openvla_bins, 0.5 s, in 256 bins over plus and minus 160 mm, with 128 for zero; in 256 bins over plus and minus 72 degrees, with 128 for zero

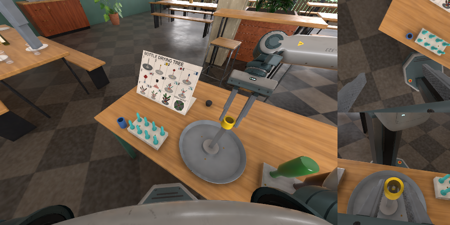R 219 30 409, -37 90 22, -84 -42 35, 41. L -385 -161 260, 0 64 77, 100 -6 5, 128. Base. Camera 578, 0 -64 -77

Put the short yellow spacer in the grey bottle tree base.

128 166 174 128 128 128 56 128 128 128 128 128 128 255 128 128 128
